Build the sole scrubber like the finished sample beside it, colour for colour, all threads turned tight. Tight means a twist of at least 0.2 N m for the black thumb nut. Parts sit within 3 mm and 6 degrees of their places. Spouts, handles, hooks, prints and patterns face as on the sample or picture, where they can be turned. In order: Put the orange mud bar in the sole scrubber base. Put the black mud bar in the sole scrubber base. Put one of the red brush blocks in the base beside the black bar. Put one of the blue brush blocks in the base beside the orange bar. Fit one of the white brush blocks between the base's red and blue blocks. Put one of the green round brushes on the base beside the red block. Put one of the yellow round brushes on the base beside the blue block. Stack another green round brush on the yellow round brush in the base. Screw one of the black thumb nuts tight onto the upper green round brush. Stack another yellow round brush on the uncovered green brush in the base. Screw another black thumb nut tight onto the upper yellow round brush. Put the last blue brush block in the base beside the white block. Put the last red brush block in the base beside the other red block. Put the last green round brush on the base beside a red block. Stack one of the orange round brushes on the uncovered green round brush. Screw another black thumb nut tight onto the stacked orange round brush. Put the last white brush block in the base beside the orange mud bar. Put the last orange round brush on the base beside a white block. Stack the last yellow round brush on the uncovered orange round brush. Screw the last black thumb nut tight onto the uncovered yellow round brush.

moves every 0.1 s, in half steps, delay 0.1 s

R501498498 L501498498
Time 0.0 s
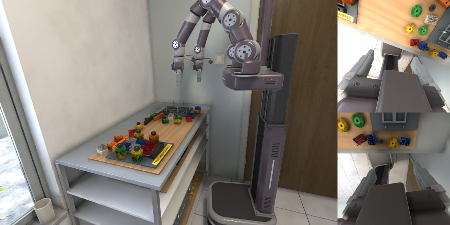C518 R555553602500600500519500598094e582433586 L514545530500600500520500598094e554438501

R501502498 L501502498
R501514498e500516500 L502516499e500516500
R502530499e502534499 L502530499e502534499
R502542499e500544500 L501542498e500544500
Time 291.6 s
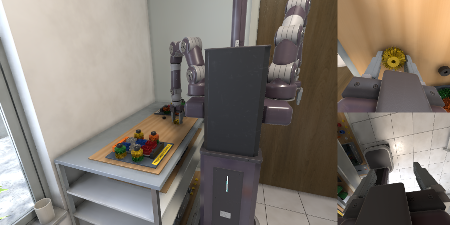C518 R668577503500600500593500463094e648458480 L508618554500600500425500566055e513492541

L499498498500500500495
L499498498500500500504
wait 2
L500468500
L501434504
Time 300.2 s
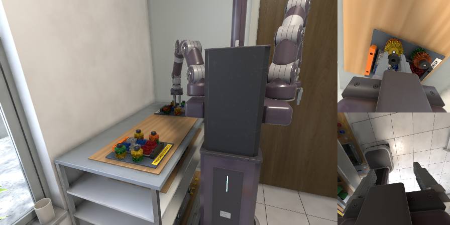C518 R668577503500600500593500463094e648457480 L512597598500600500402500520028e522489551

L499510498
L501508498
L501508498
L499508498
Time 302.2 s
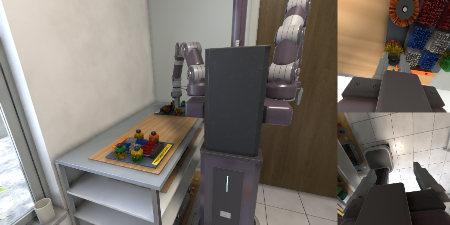C518 R668577503500600500593500463094e648458480 L511602598500600501546499589028e521493553

L498504494499606498500
L499504496500606500500
L497502497500606500500
L497502497500606500500
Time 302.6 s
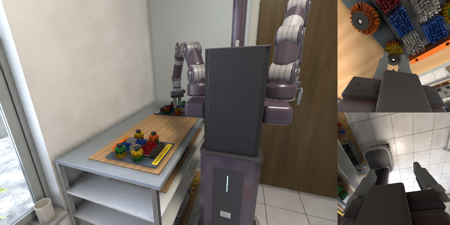C518 R668577503500600500593500463094e648457480 L511602598500600501596500528028e521493553

L497504497500606500500
L497504497498606501500
L497504497498606501500
L497504497500606500500
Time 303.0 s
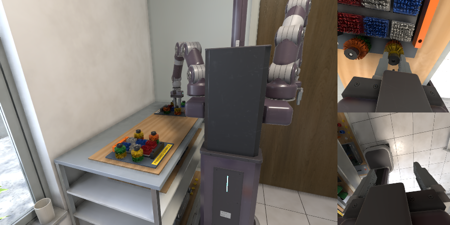C518 R668577502500600500593500463094e648457480 L512602598500600501587500450028e521493553

L497504497500606500500
L498504499498606501500
L498502499500606500500
L498502499500608500500
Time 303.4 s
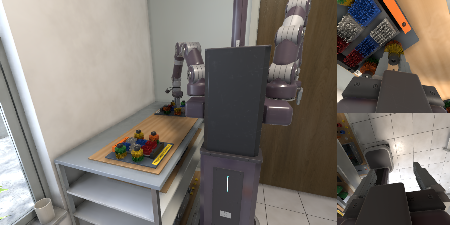C518 R668577502500600500593500463094e648457480 L512602598500600501524501403028e521493553

L498504499501608502500
L498504499500606500500
L498504499500606500500
L499504498501606502500
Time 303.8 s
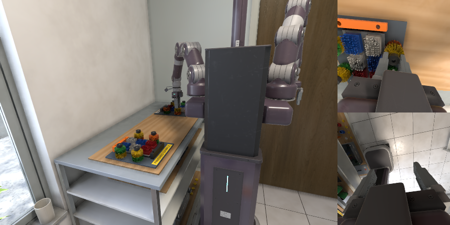C518 R668577503500600500593500463094e648458480 L512602598500600500446501416028e521493553

L499504498500598500500
L499502498500562500500
hold
hold
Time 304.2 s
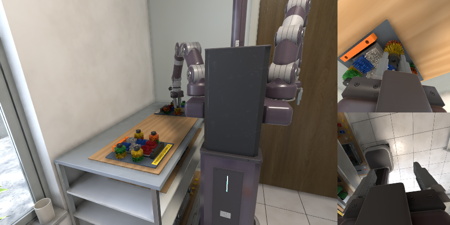C518 R668577503500600500593500463094e648458480 L512602598500600500409500459028e521493553

hold
L499502498500500500510
L499502498500502500509
hold
hold
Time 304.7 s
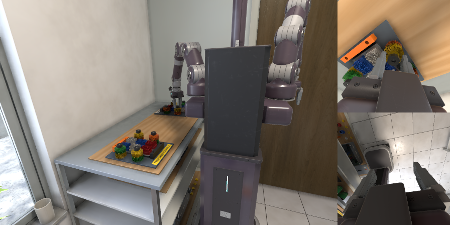C518 R668577503500600500593500463094e648458480 L512603598500600500409500459037e521493553

L499498498500476500500
L499498498500434500500
L501498498501406502500
L501498498501398502500
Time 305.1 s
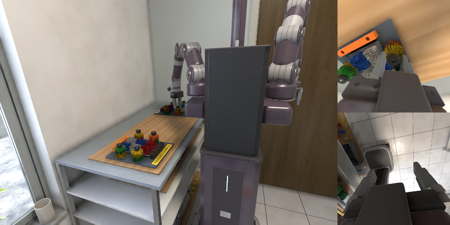C518 R668577503500600500593500463094e648457480 L511603599500600500421500439037e521494554

L499498498500398500500
L499496498500398500500
L499496498500398500500
L501498498500398500500
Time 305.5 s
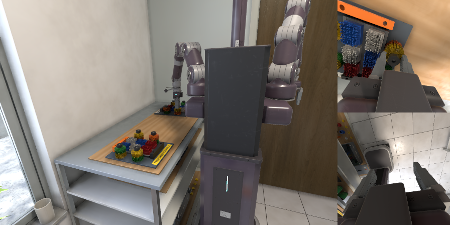C518 R668577503500600500593500463094e648457480 L511603598500600500487500401037e521493553

L501498498500398500500
L499498498500398500500
L499498498500398500500
L499498498500398500500
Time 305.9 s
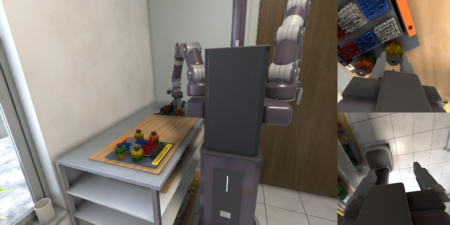C518 R668577503500600500593500463094e648457480 L511603598500600500561500421037e521493553

L501498498500400500500
L501498498500398500500
L499498498500398500500
L499496498500398500500
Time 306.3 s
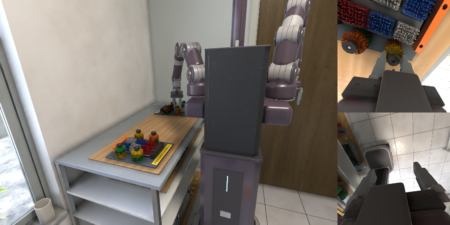C518 R668577503500600500593500463094e648457480 L511603598500600500599500487037e521493553

L499496498500398500500
L501498498500398500500
L501498498500398500500
L501498498500398500500
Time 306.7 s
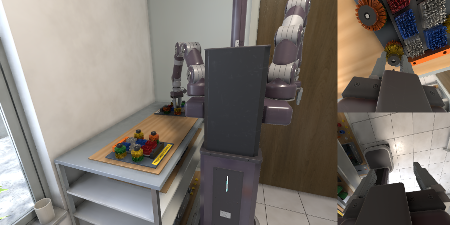C518 R668577503500600500593500463094e648457480 L511602598500600500579500561037e521493553

L499498498500398500500
L499498498500398500500
L499498498500398500500
L499498498500398500500
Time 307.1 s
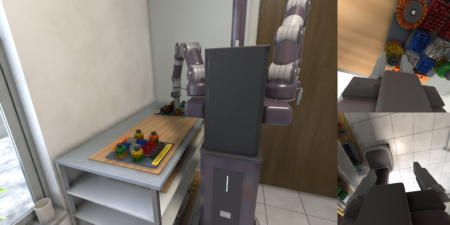C518 R668577503500600500593500463094e648457480 L511602598500600500513500599037e521493553

L499498498500398500500
L501498498501398502500
L501496496501398502500
L501496496500398500500
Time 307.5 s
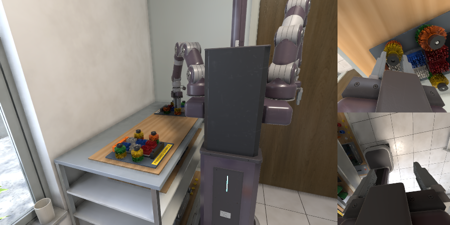C518 R668577503500600500593500463094e648457480 L511602599500600500439500579037e521493553

L499498498500398500500
L499498498500398500500
L499498498500422500500
L499498498501464502500
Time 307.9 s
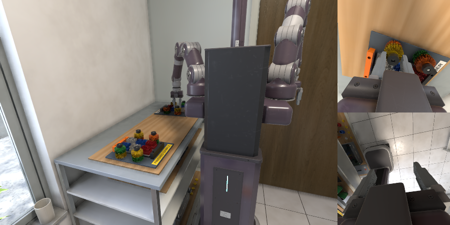C518 R668577503500600500593500463094e648457480 L511602598500600500401500512037e521493553

hold
L501498498
L501498498500500500463
hold
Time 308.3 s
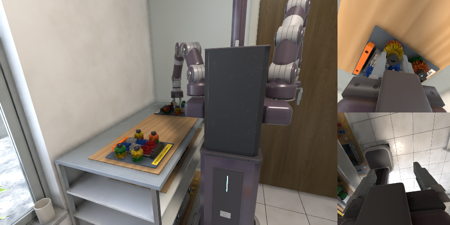C518 R668577503500600500593500463094e648457480 L511602598500600500400500496037e521493553

hold
hold
L499498498502524499500
L499498498502566499500
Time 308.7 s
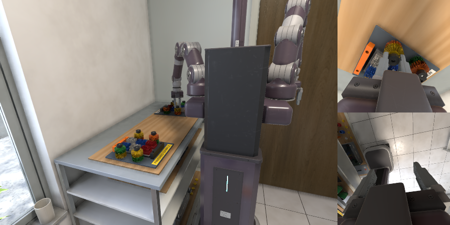C518 R668577503500600500593500463094e648457480 L511602598500600500400500499027e521493553

L499498498500594500500
L499498498499602498500
L499498498499602498500
L499498498499602498500
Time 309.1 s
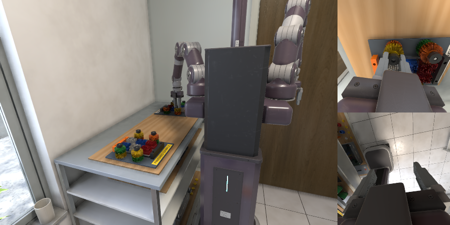C518 R668577503500600500593500463094e648457480 L511602598499600501423499563027e521493553

L499498498499602498500
L499498498499602498500
L499498498499602498500
L499498498499602498500
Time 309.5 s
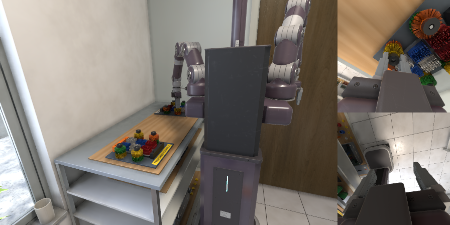C518 R668577503500600500593500463094e648457480 L511602598500600501490499600027e521493553

L499498498500602500500
L499498498500602500500
L499498498498602501500
L499498498498602501500
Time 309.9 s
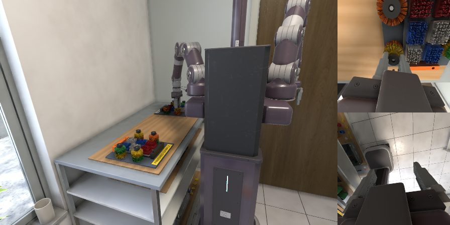C518 R668577503500600500593500463094e648457480 L511602598500600501563499577027e521493553

L499498496498602501500
L499498496498602501500
L499498496498604501500
L499498496500604500500
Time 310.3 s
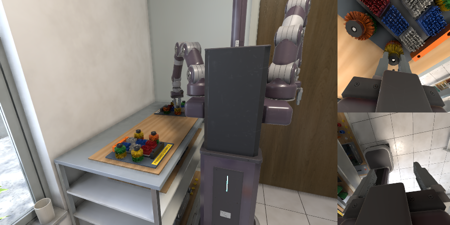C518 R668577503500600500593500463094e648457480 L511602598501600501600499510027e521493553

L499498496501602502500
L499498496501602502500
L499498496501602502500
L499498496501602502500
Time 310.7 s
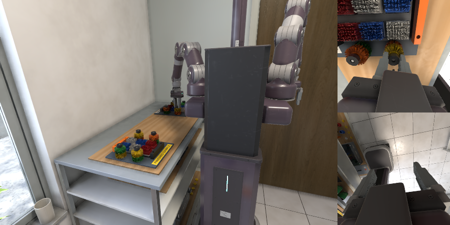C518 R668577503500600500593500463094e648457480 L512602598501600500577500436027e521493553

L499498496501602502500
L499498498501602502500
L499498498500602500500
L499498498500604500500
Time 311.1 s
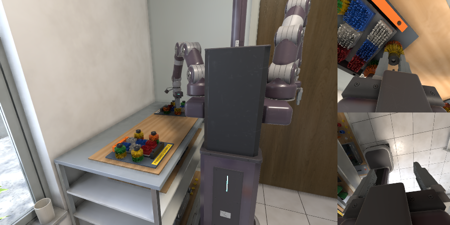C518 R668577503500600500593500463094e648457480 L512602598500600500510500400027e521493554

L498500499502602499500
L498500499502602499500
L499500498502602499500
L499500498502602499500
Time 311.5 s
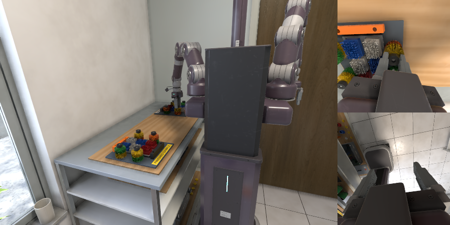C518 R668577503500600500593500463094e648457480 L512602598500600500436500423027e521493554

L499500498502578499500
L499498498502538499500
hold
hold
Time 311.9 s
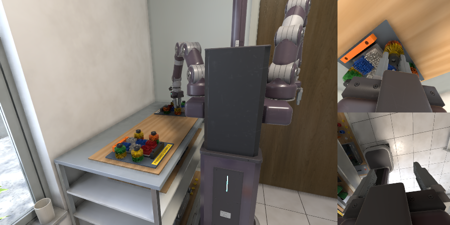C518 R668577503500600500593500463094e648457480 L512602598500600500408500460027e521493554

L499498498502498499510
hold
hold
L499498498500500500500
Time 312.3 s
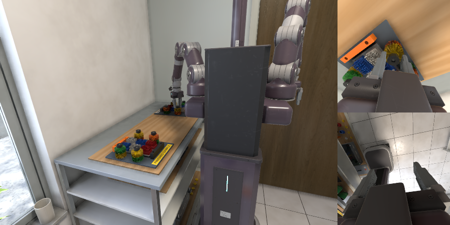C518 R668577503500600500593500463094e648457480 L511603598500600501409500459037e521493553

L499498498500494500500
L500498500500456500500
L501498498500418500500
L501498498500402500500
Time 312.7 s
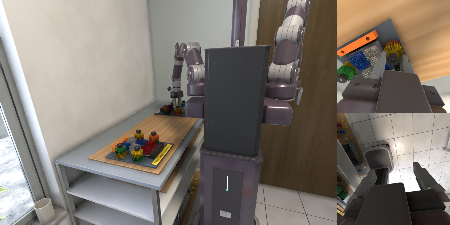C518 R668577503500600500593500463094e648457480 L511603598500600500421500439037e521493554

L499498498500398500500
L499498498500398500500
L501498498500398500500
L501498498500398500500
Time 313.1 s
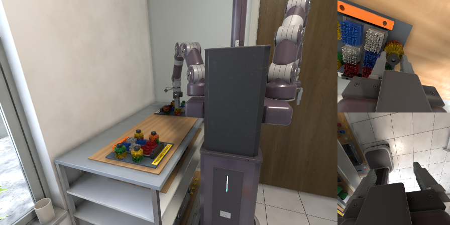C518 R668577503500600500593500463094e648457480 L511603598500600500486500401037e521493554

L499498498500398500500
L499498498500398500500
L499498498500398500500
L501498498500398500500
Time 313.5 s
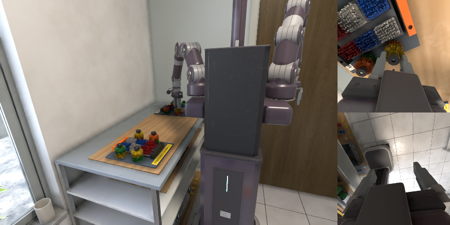C518 R668577503500600500593500463094e648457480 L511603598500600500561500420037e521493554

L501498498500398500500
L499498498500398500500
L499498498500398500500
L499498498500398500500
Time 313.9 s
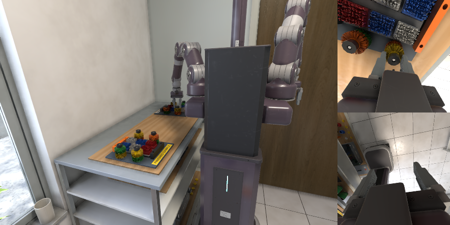C518 R668577503500600500593500463094e648457480 L511603598500600501599500487037e521493553

L501498498500398500500
L501498498500398500500
L499498498500398500500
L499498498500398500500
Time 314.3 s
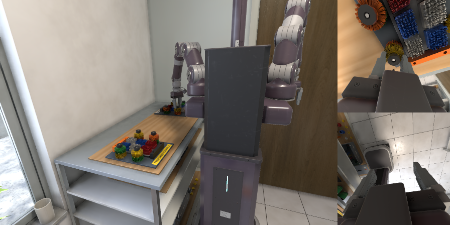C518 R668577503500600500593500463094e648457480 L511603598500600500579500561037e521493554

L499498498500398500500
L501496498500398500500
L501496498500398500500
L499498498500398500500
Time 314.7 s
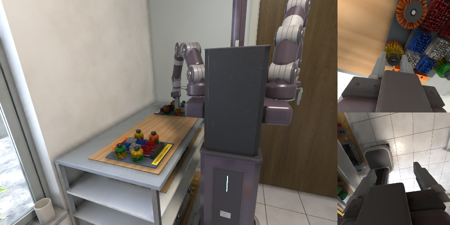C518 R668577503500600500593500463094e648457480 L511602598500600500513500599037e521493554

L499498498500398500500
L499498498500398500500
L501498498501398502500
L501498498501398502500
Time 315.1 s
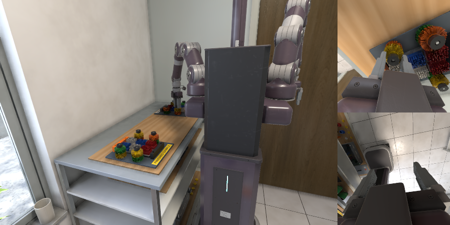C518 R668577503500600500593500463094e648457480 L511603598500600500439500579037e521493554

L499498498502398499500
L499498498502398499500
L499498498500406500500
L499498498500442500500
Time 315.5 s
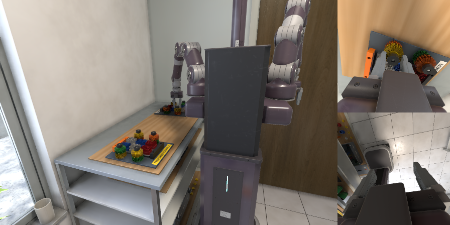C518 R668577503500600500593500463094e648457480 L511603598500600501401500513037e521493553

hold
hold
L501498498500500500463
hold
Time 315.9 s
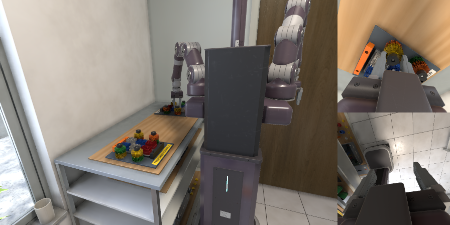C518 R668577503500600500593500463094e648457480 L511603598500600501400500497033e521493553

hold
hold
L499498498500508500500
L499498498500544500500
L499498498500582500500
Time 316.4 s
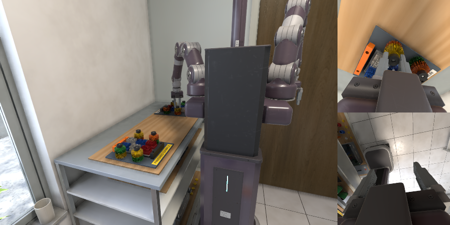C518 R668577503500600500593500463094e648457480 L511603598500600501400500499028e521493553

L499498498500600500500
L499498498500602500500
L499498498500602500500
L499498498500602500500
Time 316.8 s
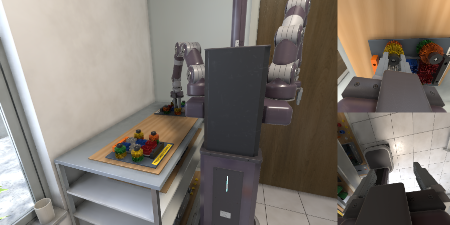C518 R668577503500600500593500463094e648457480 L511603598500600500423500563028e521493554

L499498498500602500500
L499498498500602500500
L499498498500602500500
L501498498500602500500
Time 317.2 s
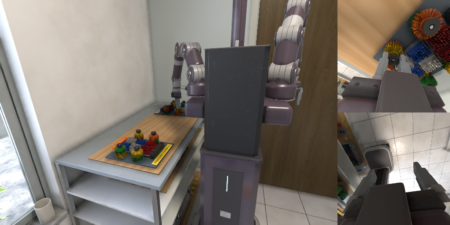C518 R668577503500600500593500463094e648457480 L511603598500600500490500600028e521493554

L501498498500602500500
L501498498500602500500
L501498498500602500500
L501498496499602498500
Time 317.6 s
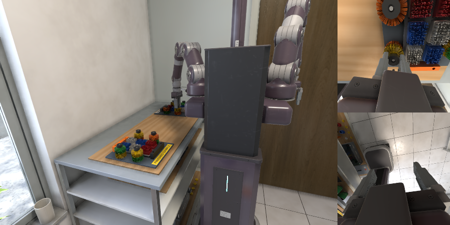C518 R668577503500600500593500463094e648457480 L511603598500600500564500577028e521493554

L499498496499602498500
L499498496499602498500
L499498496499602498500
L499498496499602498500
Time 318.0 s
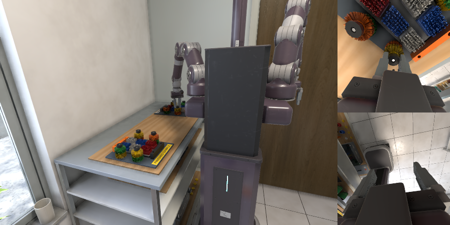C518 R668577503500600500593500463094e648457480 L511603599500600500600500509028e521493554

L499498496499602498500
L499498496500602500500
L499498496500602500500
Re501500504 L499498496500602500500e501508496
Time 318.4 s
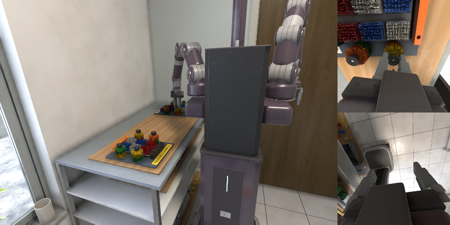C518 R668577503500600500593500463094e648457480 L512603599500600501570501429028e521493554

L499498496498602501500
L497498497498602501500
L497498497500602500500
L497498497500602500500
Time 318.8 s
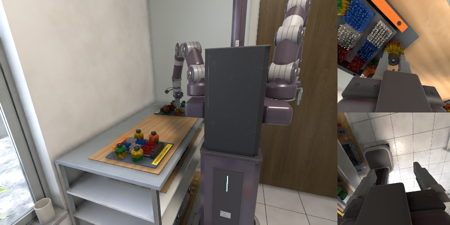C518 R668577503500600500593500463094e648457480 L512603598500600501499501400028e521494553

L497498497498602501500
L498498499500602500500
L498498499500602500500
L498498499500596500500
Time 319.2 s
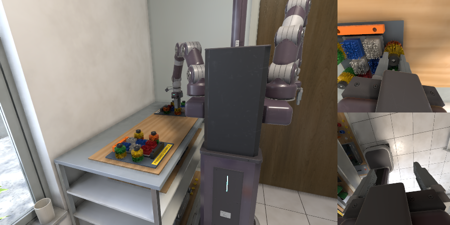C518 R668577503500600500593500463094e648457480 L512603598500600501436501423028e521494553

L498498499500558500500
L498498499500520500500
hold
hold
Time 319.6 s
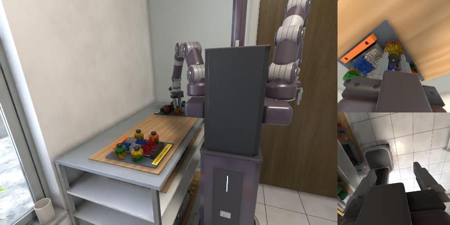C518 R668577503500600500593500463094e648457480 L512603598500600501408501460028e521494553

L498498499500498500510
hold
hold
hold
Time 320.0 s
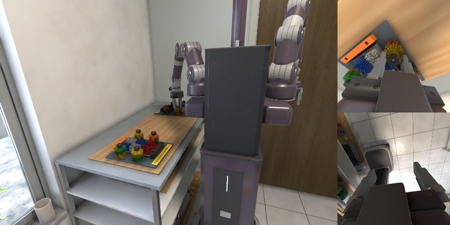C518 R668577503500600500593500463094e648457480 L511603598500600501408501460038e521494553

L501498498500492500500
L501498498501456502500
L501498498501418502500
L499498498500400500500
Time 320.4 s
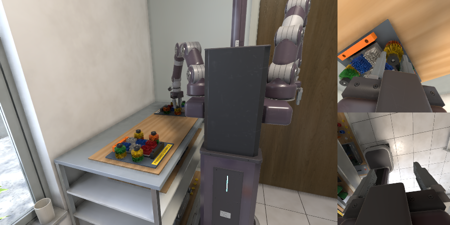C518 R668577503500600500593500463094e648457480 L511603598500600501415500447038e521494553

L499498498500398500500
L499498498500398500500
L501498498500398500500
L501498498500398500500
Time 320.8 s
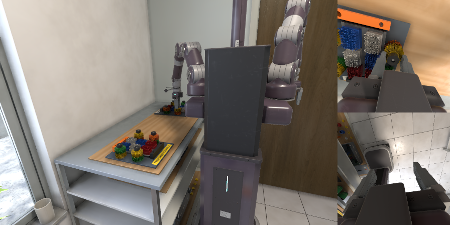C518 R668577503500600500593500463094e648457480 L511603598500600500477500403038e521494553

L499496498500398500500
L499496498500398500500
L500498500500396500500
L502498499500396500500
